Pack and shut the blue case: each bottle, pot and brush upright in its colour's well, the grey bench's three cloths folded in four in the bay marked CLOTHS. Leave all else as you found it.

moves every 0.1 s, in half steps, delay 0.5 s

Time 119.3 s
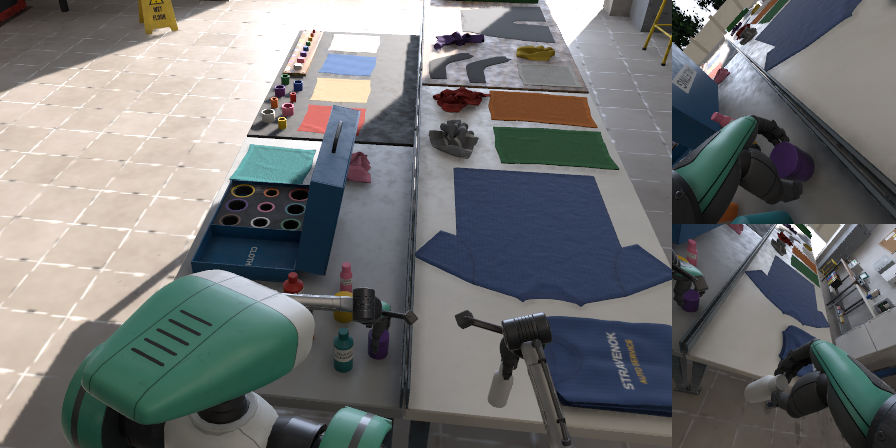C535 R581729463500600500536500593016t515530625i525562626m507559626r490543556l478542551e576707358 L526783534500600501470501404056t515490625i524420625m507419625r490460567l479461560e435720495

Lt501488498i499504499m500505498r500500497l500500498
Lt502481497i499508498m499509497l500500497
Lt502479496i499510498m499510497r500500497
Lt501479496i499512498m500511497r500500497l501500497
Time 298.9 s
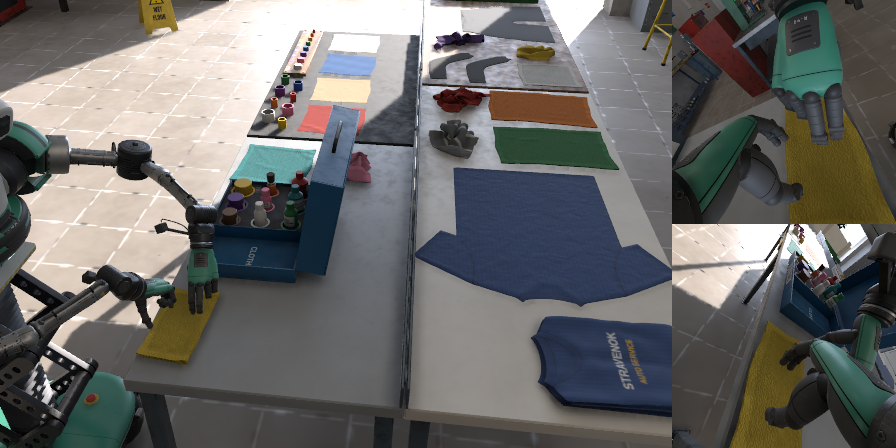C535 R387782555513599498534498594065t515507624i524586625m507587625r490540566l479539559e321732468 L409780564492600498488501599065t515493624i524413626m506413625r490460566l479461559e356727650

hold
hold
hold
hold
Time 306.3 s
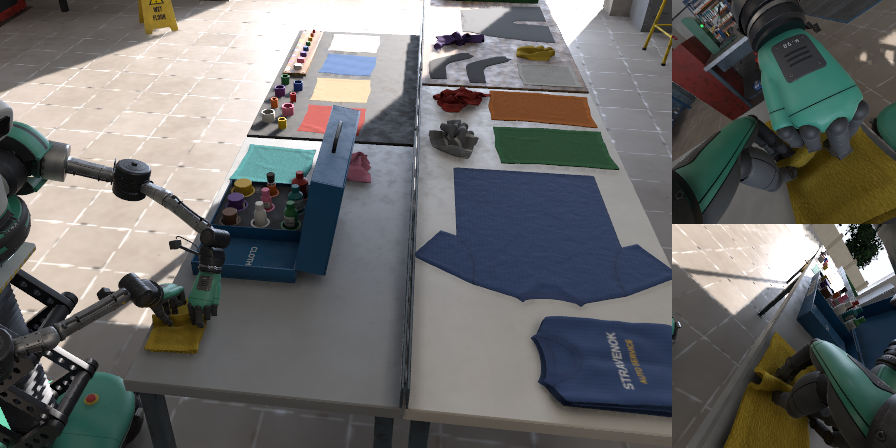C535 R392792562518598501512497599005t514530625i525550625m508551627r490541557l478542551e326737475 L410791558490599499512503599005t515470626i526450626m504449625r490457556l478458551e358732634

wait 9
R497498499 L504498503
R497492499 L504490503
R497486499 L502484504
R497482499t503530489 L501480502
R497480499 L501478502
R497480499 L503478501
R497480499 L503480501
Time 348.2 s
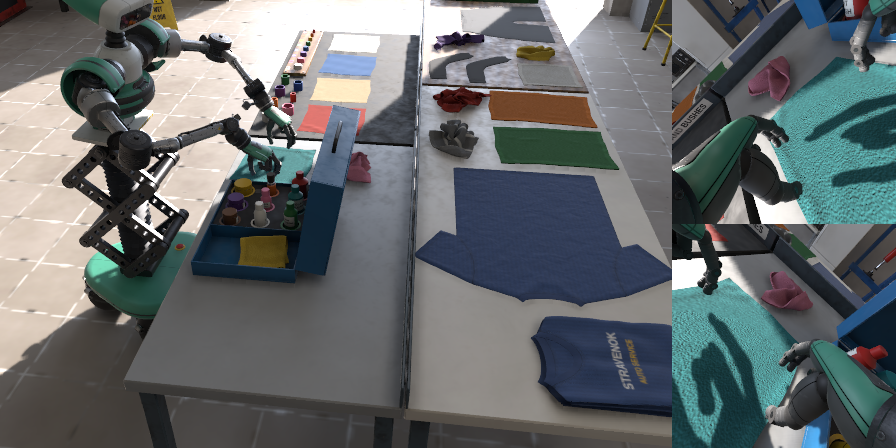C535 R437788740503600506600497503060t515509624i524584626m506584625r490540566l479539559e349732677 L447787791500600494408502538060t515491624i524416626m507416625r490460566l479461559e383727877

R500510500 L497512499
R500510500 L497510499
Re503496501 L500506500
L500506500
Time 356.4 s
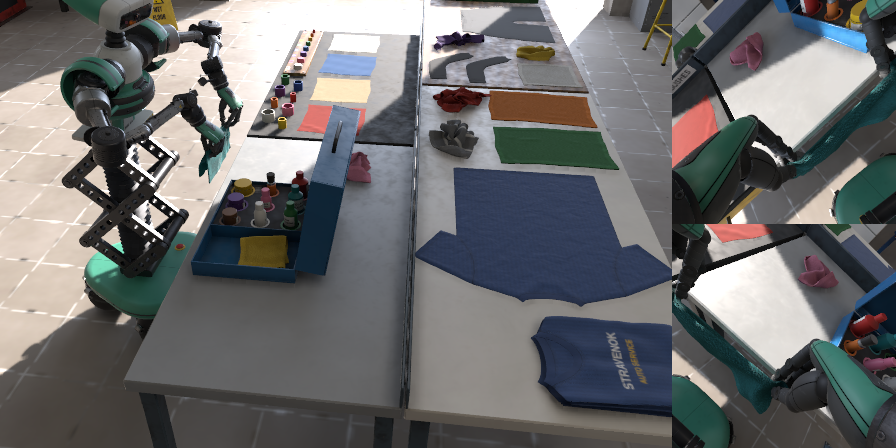C535 R391775747477597509597522508000t517535625i526550626m503548625r490543556l478542551e335724665 L398774798475597497408477533002t515468625i525452625m508451626r490457556l478458551e372720892

hold
hold
hold
hold
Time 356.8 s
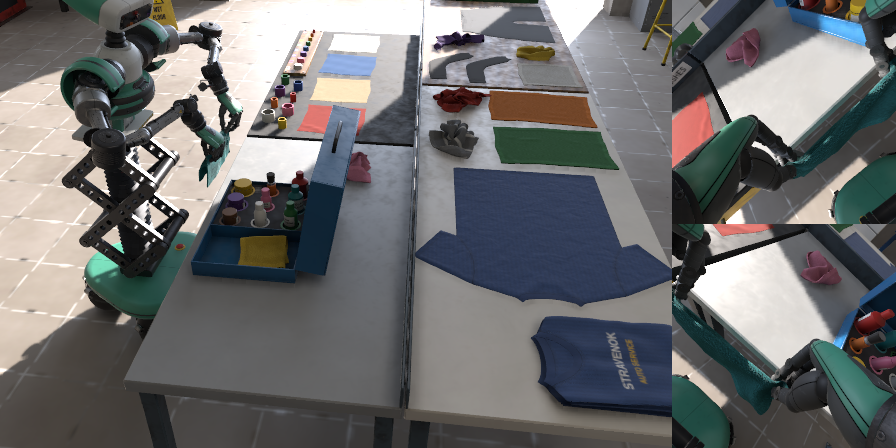C535 R391777747477597509597522508000t517535625i526550626m503548625r490543556l478542551e335725665 L397776797475597497408477533002t515468625i525452625m508451626r490457556l478458551e372721892

hold
hold
hold
hold
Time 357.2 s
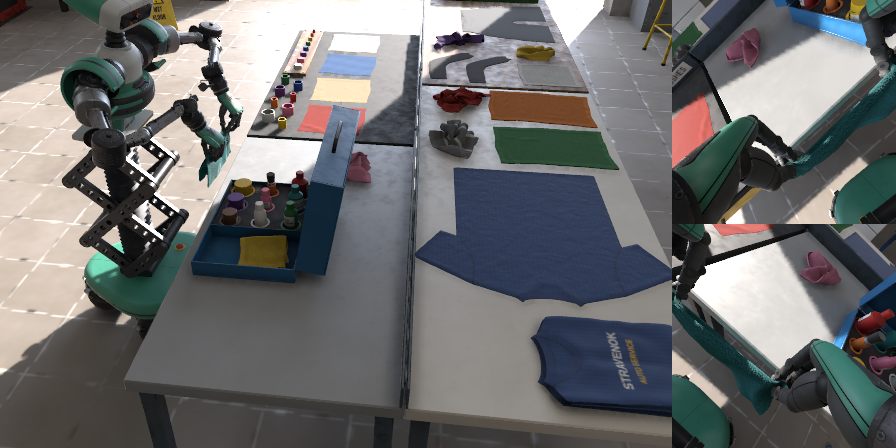C535 R391777747477597509597522508000t517535625i526550626m503548625r490543556l478542551e335725665 L397776797475597497408477533002t515468625i525452625m508451626r490457556l478458551e372721892

hold
hold
hold
hold
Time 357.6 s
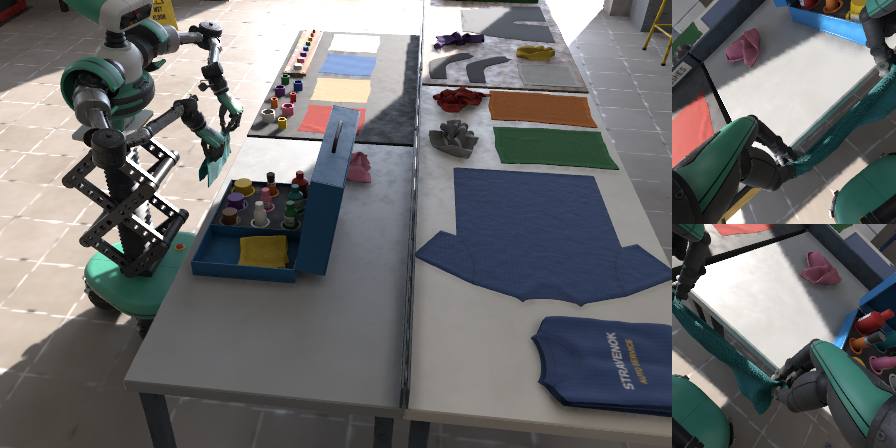C535 R391777747477597509597522508000t517535625i526550626m503548625r490543556l478542551e335725665 L397776797475597497408477533002t515468625i525452625m508451626r490457556l478458551e372721892

R508504498 L509504500
R519508498 L519508498
R530514497 L528514498
R537518494 L536518496
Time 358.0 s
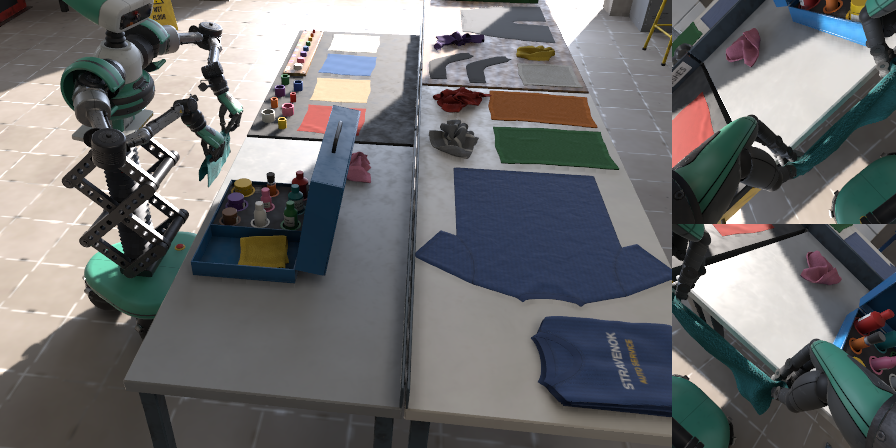C535 R391777747477597509597522508000t517535625i526550626m503548625r490543556l478542551e335725665 L397776797475597497408477533002t515468625i525452625m508451626r490457556l478458551e372721892

R539520495 L539520495
R539520495500500500500 L539520495
R541518494 L540518496
R541514494 L540516496e514500487
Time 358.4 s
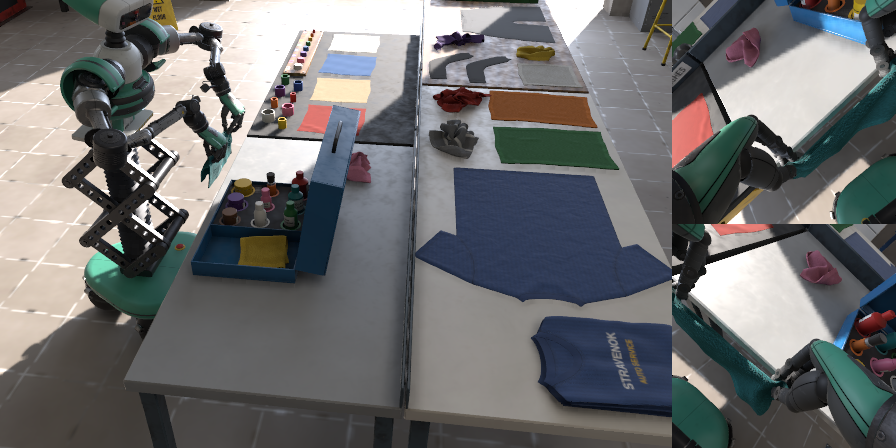C535 R393778747477597509597522508000t517535625i526550626m503548625r490543556l478542551e335725666 L400778797475597497408477533002t515468625i525452625m508451626r490457556l478458551e372721891

R542512496e521500512 L542512496
R543510493 L544510495
R544508495 L544508495
R544506495 L542506496
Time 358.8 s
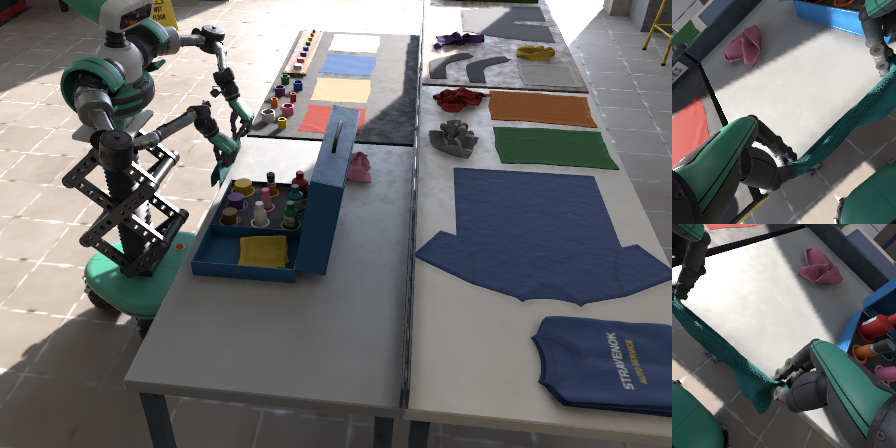C535 R402783745476597509597523508000t517535625i526550626m503548625r490543556l478542551e339727668 L409782796475597497408477533002t515468625i525452625m508451626r490457556l478458551e375723888

R544504495 L543506497
R543504493 L545506496
R544504495 L544504495
R546504494 L544504495
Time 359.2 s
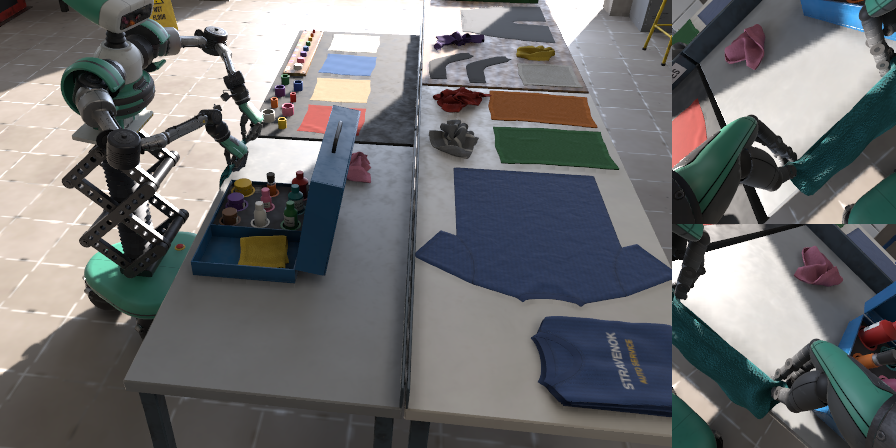C535 R411785744476597509597523508000t517535625i526550626m503548625r490543556l478542551e343728670 L418785795475597497408477533002t515468625i525452625m508451626r490457556l478458551e378724885

R545504492 L544504495
R543504493 L544504495
R544504495 L544504495e516496477
R544504495e521498521 L545504496
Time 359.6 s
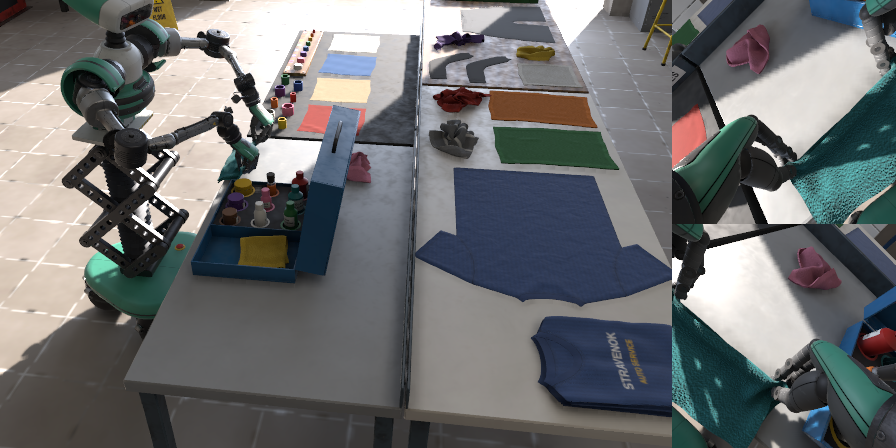C535 R421787743476597509597523508000t517535625i526550626m503548625r490543556l478542551e347729674 L428786794475597497408477533002t515468625i525452625m508451626r490457556l478458551e381725881

R544506495e521494521 L543504497
R541504494 L540504496
R533504495 L533504495
R524502495 L525504497
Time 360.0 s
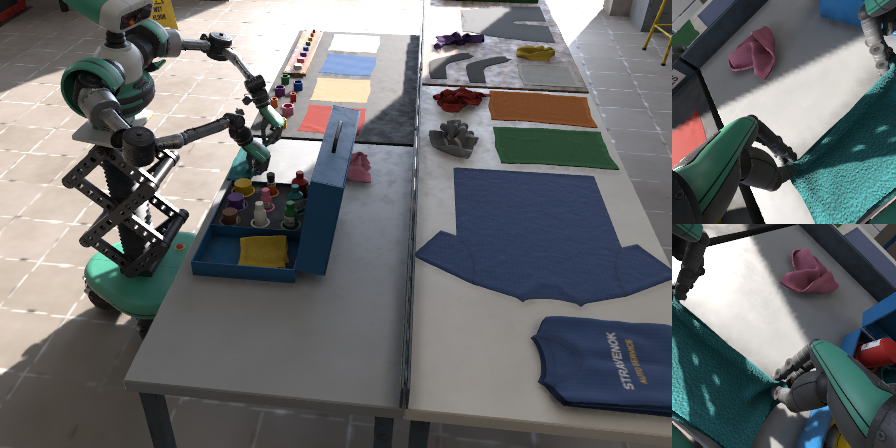C535 R431788741476597509597523508000t517535625i526550626m503548625r490543556l478542551e352730678 L437787792475597497408477533002t515468625i525452625m508451626r490457556l478458551e384726876

R514500498 L514502498
hold
hold
hold
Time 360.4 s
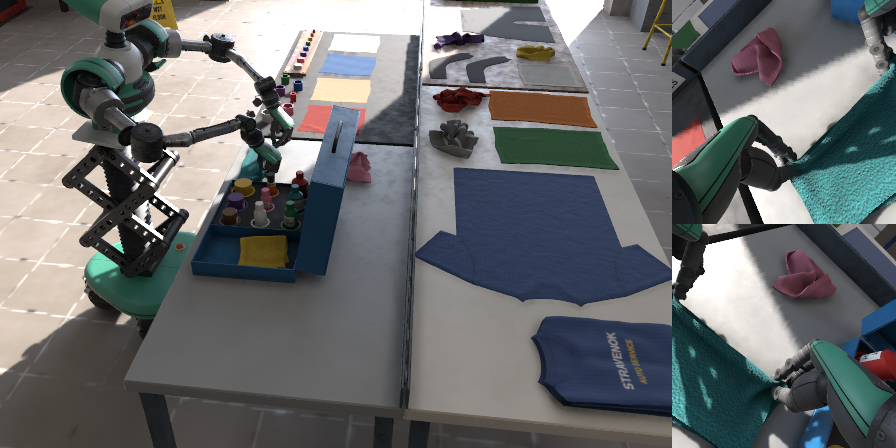C535 R440789740476597509597523508000t517535625i526550626m503548625r490543556l478542551e357729683 L446788791475597497408477533002t515468625i525452625m508451626r490457556l478458551e387725871

Rt500521492i496491496m502494496 Lt502477492i496507497m498507495
Rt499502498i500508501m503510500r500498503l501498502 Lt501495498i500490502m499490500r500502504l501501503
Rt498480500i501528502m503531502r500499505l501498506 Lt500517500i501470502m500475501r500504506l501502507
Rt498471500i499536500m502535501r500498506l500498505 Lt500526499i500468500m500467500r500502505l500502505
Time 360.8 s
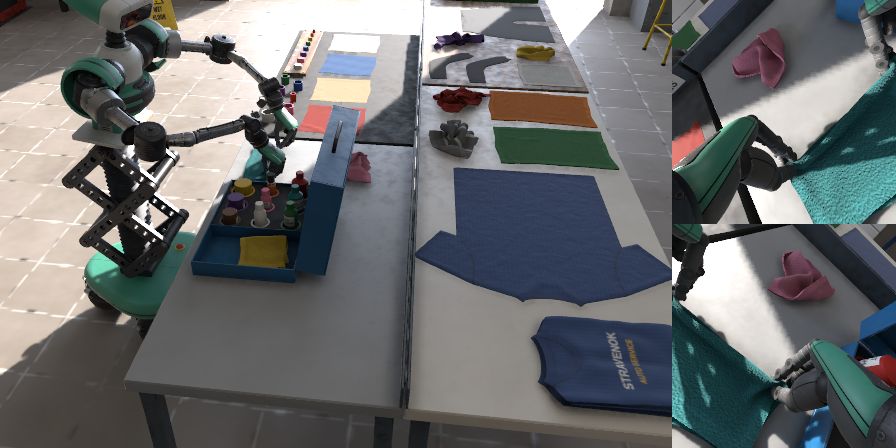C535 R443789740477597509597523508000t517535625i526550626m503548625r490543556l478542551e359730685 L449789791475597497408477533002t515468625i525452625m508451626r490457556l478458551e388726868

R498500501t498471499i497527498m501528499 Lt500527499i499470498m499473499r500500503
Rt499485499i497513497m500513498r500500502l500500502 Lt500514499i498485498m499484499r500500502l500500502
Rt500495499r500500502 Lm499494500r500500502
Ri500501500m500501500r500500502l501500502 Lr500500502
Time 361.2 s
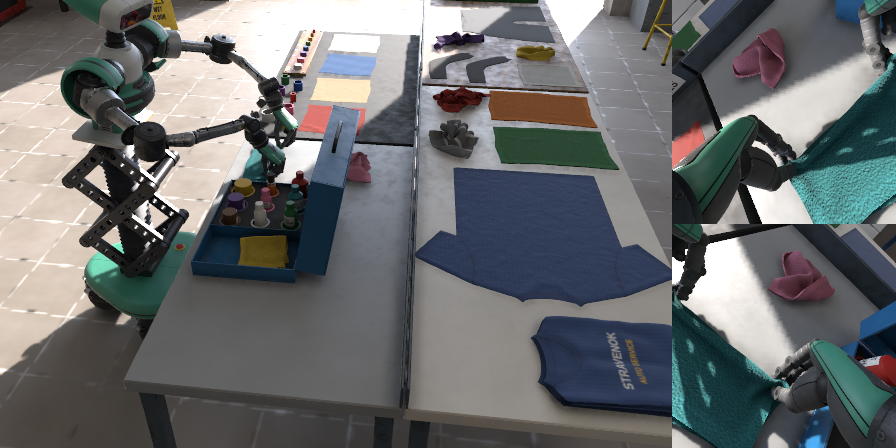C535 R443789740477597509597523508004t517536624i526555626m505553625r490542558l479540552e359730685 L449789791475597497408478533006t515466625i525446626m507445625r490458558l479459553e388726868

Rt500501500r500500502 Lr500500502l500500501
Rr500500502l500500502 Lr500500502
L500498500
R502500499r500499501l500500501 L503498501l501501501
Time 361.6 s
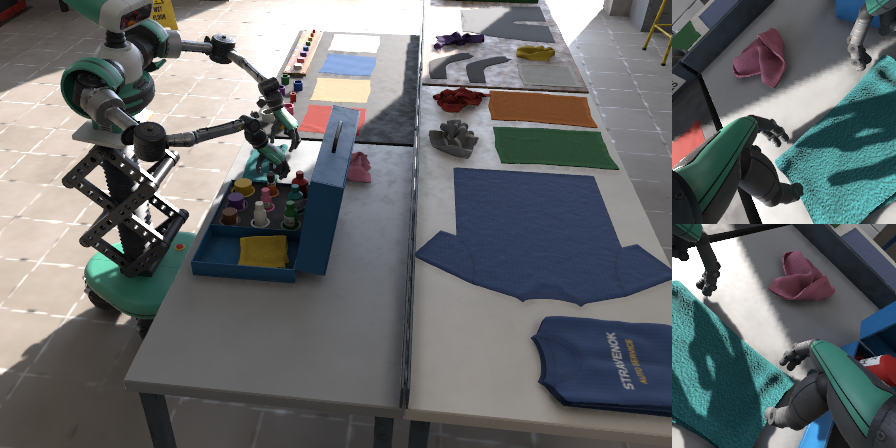C535 R442789740477597509597523508065t515506624i524586625m507586625r490541563l478539557e359730685 L449789791475597497408478533065t515493624i524413625m507414625r490460563l478460558e388726868

R506498499 L504498500
R506498499 L506498499
R506496499 L506498499
R508496498 L508498498
R511496499 L508496498
R511496499 L510494498
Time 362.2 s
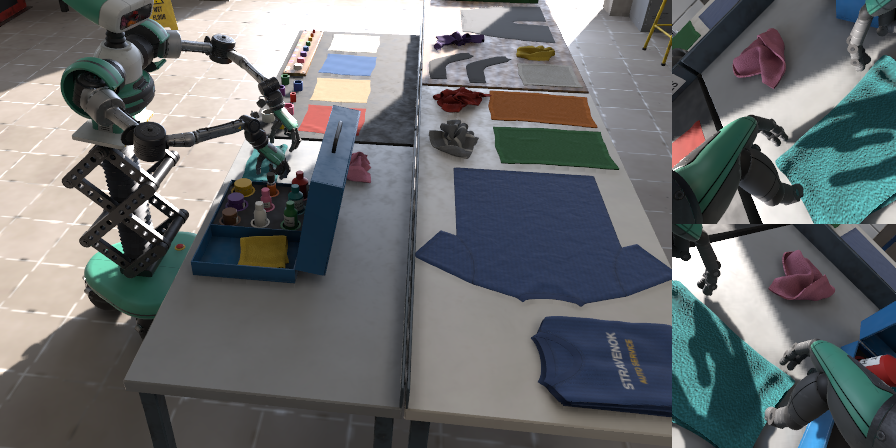C535 R443789740477597508597523508065t515507624i524587625m507587625r490540566l478539560e359730686 L449789791475597497408478533066t515494624i524413625m506413626r490460566l479461559e388726868

R508496498 L509496500
hold
hold
hold
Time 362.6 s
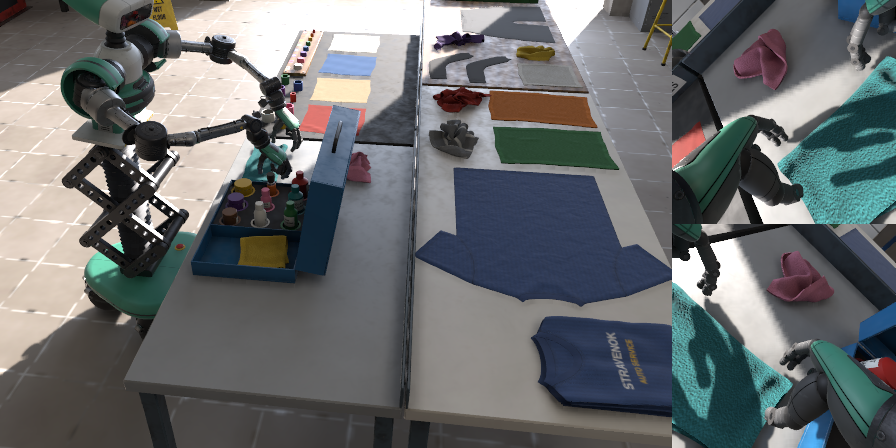C535 R444789740477597509597523508065t515507624i524587625m507587625r490540566l478539560e360729686 L451788791475597497408478533066t515494624i524413625m506413626r490460566l479461560e388726867

R500488500 L500490500
R500478500 L500478500
R500466500 L500468500
R498462501 L500462500
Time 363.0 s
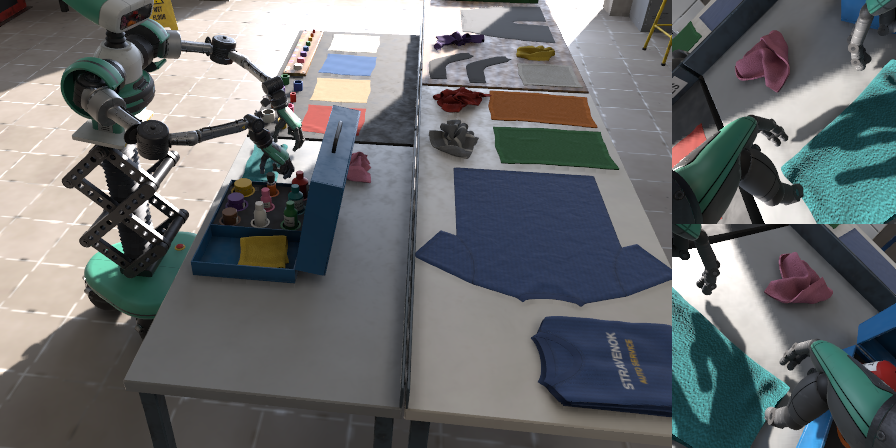C535 R446788739477597509597523508065t515507624i524587625m507587625r490540566l478539560e361729687 L453788790475597497408477533066t515494624i524413625m506413626r490460566l479461560e389725866

R491464504501494497500 L500462496499506498500
R482470509500484496500 L498468492498514496500
R477478511498476492500 L497478493497522495500
R473484513497470488500 L497486493495528494500
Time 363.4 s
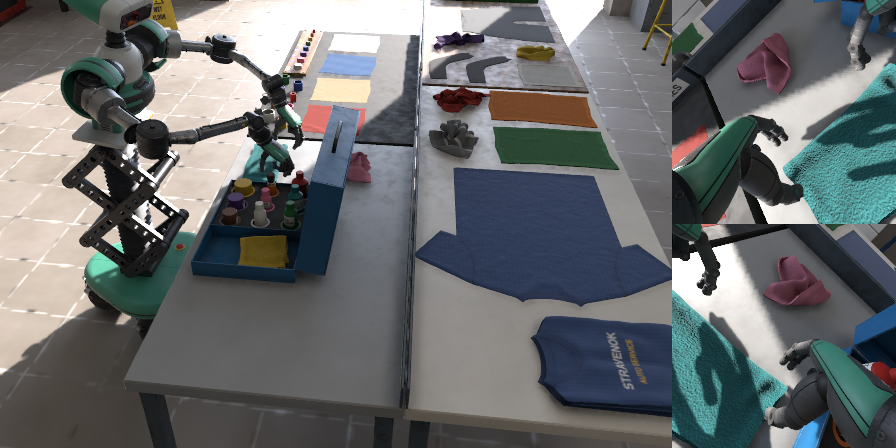C535 R446785739477597508597523508065t515507624i524587625m507587625r490540566l478539560e361729687 L453785790475597497408478533066t515494624i524413625m506413626r490460566l479461560e389725866

R469490515498468487500 L495492494494532492500
R467494515499468489500e480496476 L495492494496532491500
R467496514498468490500 L495494494496532491500e495498509
R467494514497468488500 L497494493494532492500e497498508
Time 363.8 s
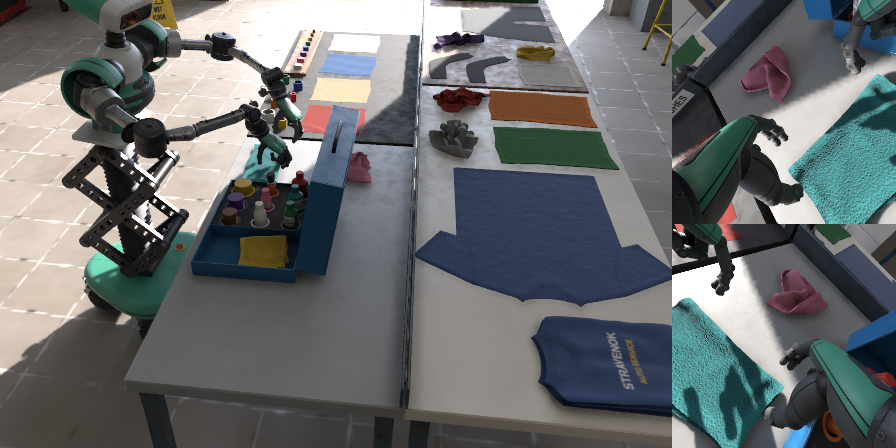C535 R444778741479597507597520516065t515507624i524587625m507587625r490540566l478539560e360726685 L452778789477597498410480539066t515494624i524413625m506413626r490460566l479461560e389722867

R465494514498468487500 L497494493494532492500
R466496516499468489500 L496496491494532492500
R467494515499470489500 L496494491494532492500
R468496513498472490500 L495494494496530491500
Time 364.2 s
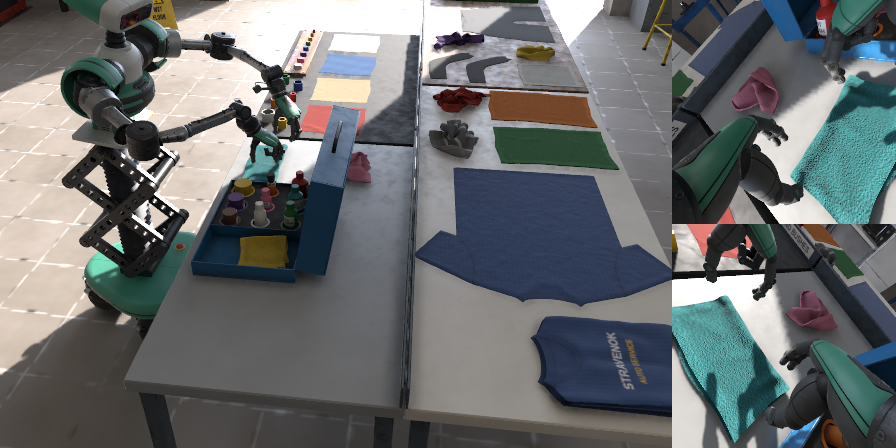C535 R437776743487599501592512538065t515507624i524587625m507587625r490540566l478539560e355726680 L452776788483599500421487559066t515494624i524413625m506413626r490460566l479461560e388723869

R474496510498474490500 L496494495497524493500
R477496508498478492500 L497496495497520495500
R484496508500484496500 L498498496496514497500
R491498504501490497500 L498498496496510497500
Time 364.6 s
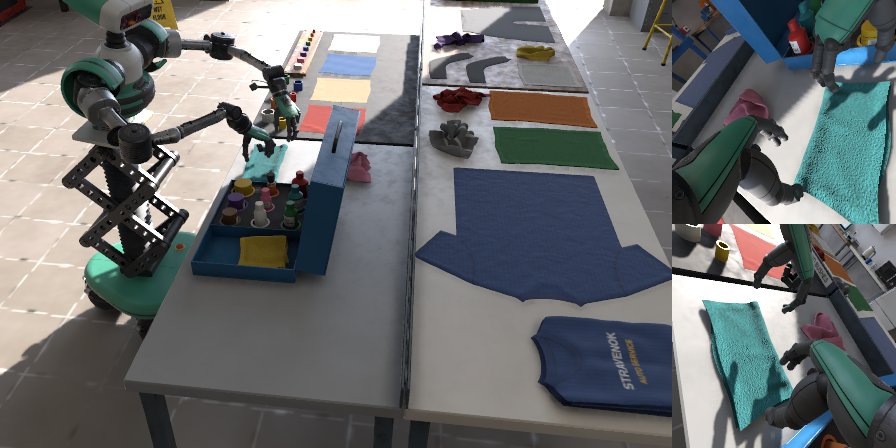C535 R431775747496600497581505558065t515507624i524587625m507587625r490540566l478539560e351726676 L451775786490599499437494577066t515494624i524413625m506413626r490460566l479461560e387723870

R495500503
hold
hold
hold
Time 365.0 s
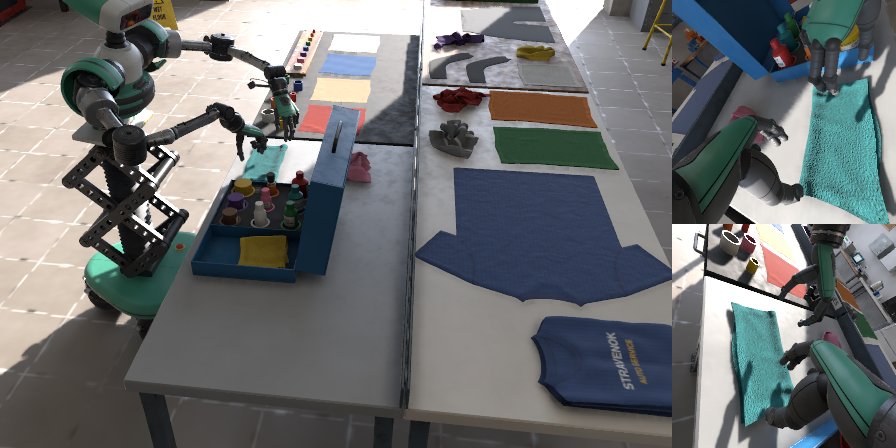C535 R425774749505600495569500573065t515507624i524587625m507587625r490540566l478539560e347726673 L451774785494600498452499588066t515494624i524413625m506413626r490460566l479461560e387725870

R501500502500498500500 L498502496500504500500
R501502506499494498500 L497504493500508500500
R501506511499488498500 L496506486501512502500
R499510516498484496500 L495510480499514503500
R500514522500478496500 L494514474498520501500
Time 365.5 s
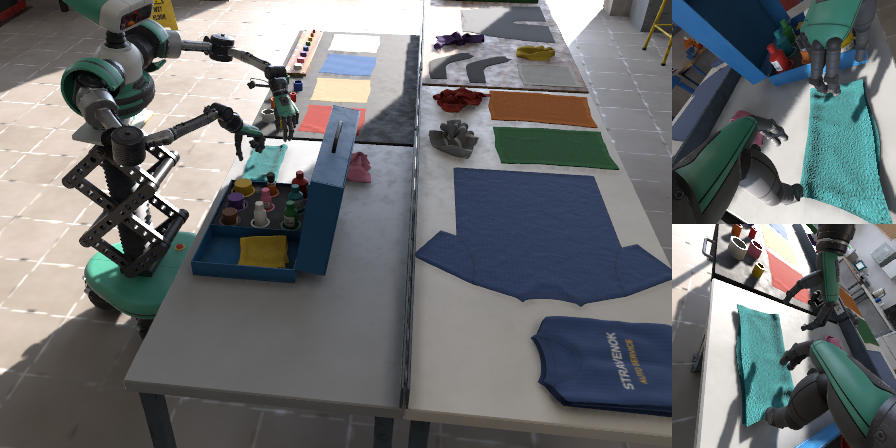C535 R424775749505600496567500574065t515507624i524587625m507587625r490540566l478539560e347726672 L451774785495600497454500589066t515494624i524413625m506413626r490460566l479461560e387725870

R499516527500474496500 L493516470498524501500
R500518529500472496500 L493518466497528504500
R500520529500470496500e517506516 L492520464497530504500
R501522530499470494500e518506518 L491520462496530502500
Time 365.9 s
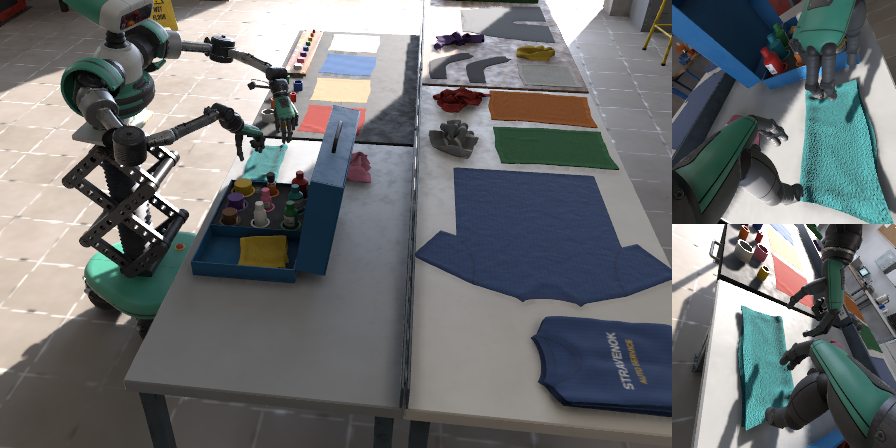C535 R425775751506600495563500578065t515507624i524587625m507587625r490540566l478539560e347727673 L450775783495600498460500592066t515494624i524413625m506413626r490460566l479461560e388726868

R501520530499470494500 L491518462498530501500
R498518529500472496500 L490518465499530503500
R499516527500474496500 L491518467499526503500
R501514521500478496500 L493514472498522501500
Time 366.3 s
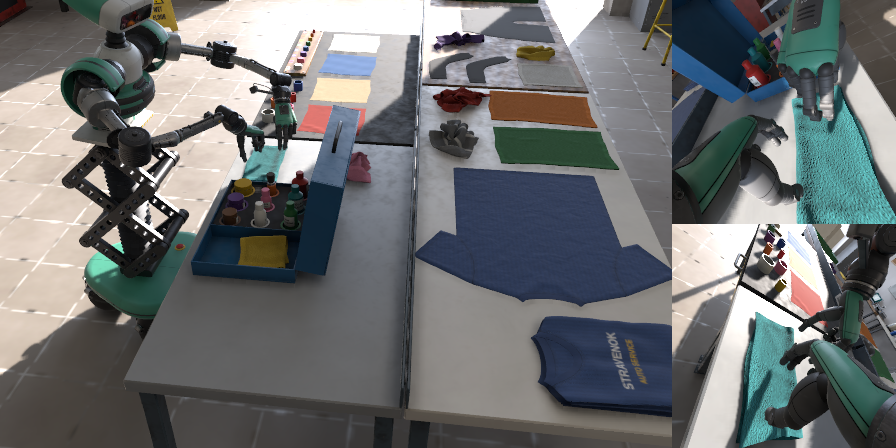C535 R425779757511599497546498589065t515507624i524587625m507587625r490540566l478539560e350729676 L449779776492600497477501597066t515494624i524413625m506413626r490460566l479461560e390729861

R500512520500482496500 L496510478498518501500
R500508513501486497500 L497506484498512501500
R500504509499490498500 L498504490498508501500
L498502496
